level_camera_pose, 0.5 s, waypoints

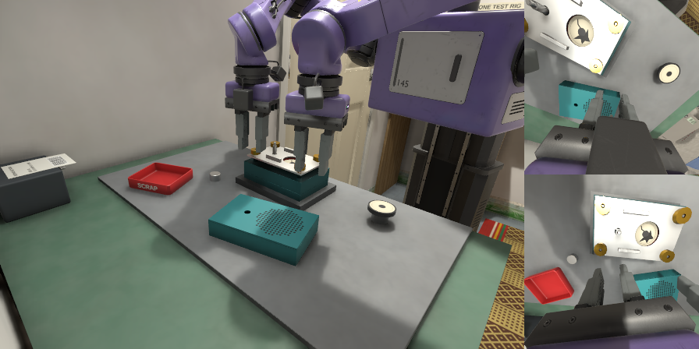R -17 205 596, 0 100 0, 90 0 -45, 31. L 91 208 495, 0 100 -1, 91 0 -42, 31. Base. Camera 325, 1 42 91, 100 -2 0
R496551399500600500590500455031 L523552374500600499591500458031 B500500500

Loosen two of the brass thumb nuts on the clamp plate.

R497547410500600500571500429031 L531547401500600499559499419031
